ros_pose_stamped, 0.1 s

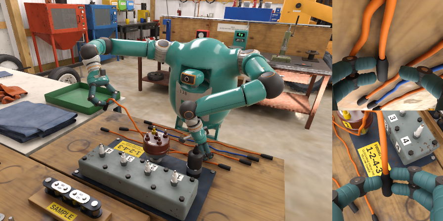R 542 -229 197, 27 54 -80, 92 -38 6, 9, tips 0 -15 130, 12 10 131, -12 12 131. L 402 176 9, -24 34 -91, -86 -50 5, 28, tips 0 23 129, 12 -22 131, -12 -22 130. Base. Camera 1149 331 576, -81 -38 -44, -45 89 4
right_pose: {position: {x: 0.5417, y: -0.2286, z: 0.1968}, orientation: {x: -0.783, y: -0.535, z: -0.279, w: 0.153}}
right_gripper: {position: 0.0092}
right_thumb: {thumb_x: 0.0000, thumb_y: -0.0152, thumb_z: 0.1301}
right_index: {index_x: 0.0115, index_y: 0.0103, index_z: 0.1309}
right_middle: {middle_x: -0.0115, middle_y: 0.0120, middle_z: 0.1313}
left_pose: {position: {x: 0.4018, y: 0.1760, z: 0.0093}, orientation: {x: -0.845, y: 0.490, z: 0.194, w: 0.086}}
left_gripper: {position: 0.0283}
left_thumb: {thumb_x: 0.0000, thumb_y: 0.0232, thumb_z: 0.1293}
left_index: {index_x: 0.0115, index_y: -0.0224, index_z: 0.1310}
left_middle: {middle_x: -0.0115, middle_y: -0.0219, middle_z: 0.1303}
base: {forward: 0.0000, left: 0.0000, turn_left: 0.000}

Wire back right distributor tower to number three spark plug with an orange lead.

right_pose: {position: {x: 0.5417, y: -0.2283, z: 0.1966}, orientation: {x: -0.783, y: -0.535, z: -0.280, w: 0.153}}
right_gripper: {position: 0.0000}
right_thumb: {thumb_x: 0.0000, thumb_y: 0.0008, thumb_z: 0.1191}
right_index: {index_x: 0.0115, index_y: -0.0014, index_z: 0.1237}
right_middle: {middle_x: -0.0115, middle_y: -0.0031, middle_z: 0.1222}
left_pose: {position: {x: 0.4009, y: 0.1750, z: 0.0048}, orientation: {x: -0.846, y: 0.490, z: 0.194, w: 0.086}}
left_thumb: {thumb_x: 0.0000, thumb_y: 0.0231, thumb_z: 0.1293}
left_index: {index_x: 0.0115, index_y: -0.0230, index_z: 0.1309}
left_middle: {middle_x: -0.0115, middle_y: -0.0221, middle_z: 0.1304}
base: {forward: -0.0001, left: 0.0000, turn_left: 0.000}
